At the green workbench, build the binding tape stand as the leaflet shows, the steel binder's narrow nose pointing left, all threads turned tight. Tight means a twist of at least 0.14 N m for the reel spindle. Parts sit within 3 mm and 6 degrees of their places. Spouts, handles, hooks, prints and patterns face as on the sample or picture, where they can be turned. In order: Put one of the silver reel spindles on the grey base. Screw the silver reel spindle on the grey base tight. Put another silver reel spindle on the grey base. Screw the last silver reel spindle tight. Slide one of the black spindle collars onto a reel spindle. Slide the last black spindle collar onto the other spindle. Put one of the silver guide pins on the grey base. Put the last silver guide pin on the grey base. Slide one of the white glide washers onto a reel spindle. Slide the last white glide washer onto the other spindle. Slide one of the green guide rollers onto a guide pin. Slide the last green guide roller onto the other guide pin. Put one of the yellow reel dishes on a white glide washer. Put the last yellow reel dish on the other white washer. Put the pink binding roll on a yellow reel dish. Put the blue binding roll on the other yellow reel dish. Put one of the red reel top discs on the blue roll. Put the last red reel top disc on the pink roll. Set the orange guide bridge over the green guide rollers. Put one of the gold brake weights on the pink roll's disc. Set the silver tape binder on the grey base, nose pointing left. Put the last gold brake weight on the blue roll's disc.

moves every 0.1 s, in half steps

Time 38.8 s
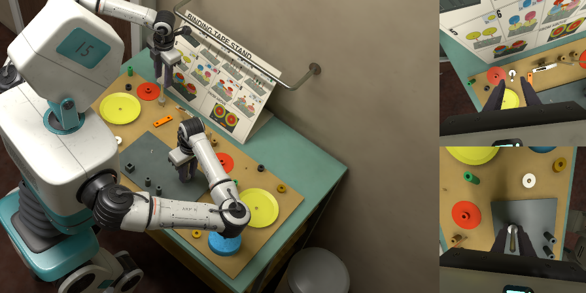C554 R513881492500600500421500438026e542815422 L489856574500600500564500423043e415776579

hold
R500500500
R497500501500500500500
hold
R500500500
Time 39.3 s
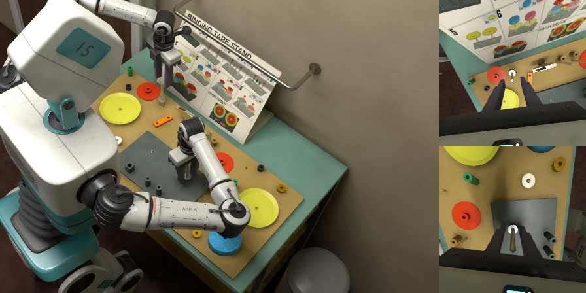C554 R514881492500600500421500439039e542815422 L489856574500600500564500423043e415776579

hold
hold
L497512501
L497528501
L497552501
L499570502
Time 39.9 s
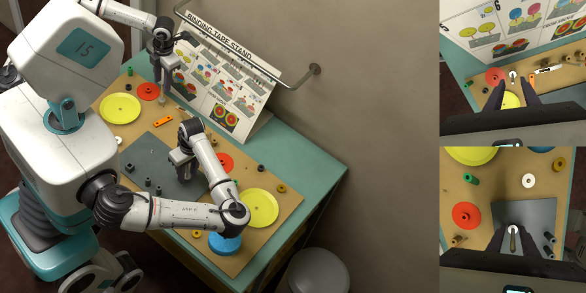C554 R514881492500600500421500439039e542815422 L488865574500600500564500423043e415779579

L500582500
L502580501
L500568500
L500550500
L500530500
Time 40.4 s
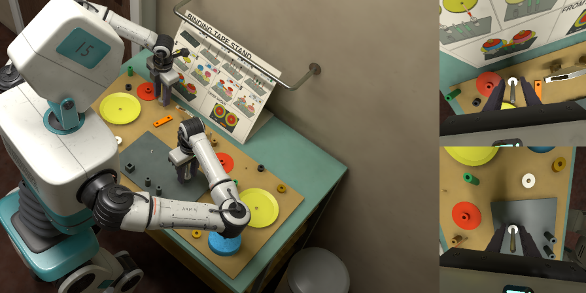C554 R514881492500600500421500439039e542815422 L488882574500600500564500423043e418788580

L500514500500500500480
L500506500
hold
hold
R500498500 L500498500500500500495
